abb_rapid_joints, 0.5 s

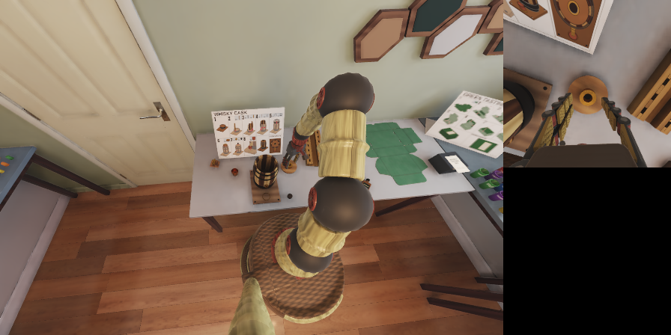R joints 23 18 41 94 0 27 -36, 497 -200 61, -1 0 -100, 23 -97 0, 61. Torso joints 268. Base. Camera 42 171 942, 48 -13 -87, -26 -97 0
MoveAbsJ [23.2,17.7,41.4,94.0,-0.2,26.9,-36.3], vmax, fine, tool0;
g_MoveTo 61.2;
Set_torso [267.5];
Set_base [0.0,0.0,0.0];

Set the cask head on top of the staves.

MoveAbsJ [23.3,20.5,42.5,92.4,0.0,24.3,-36.6], vmax, fine, tool0;
g_MoveTo 25.9;
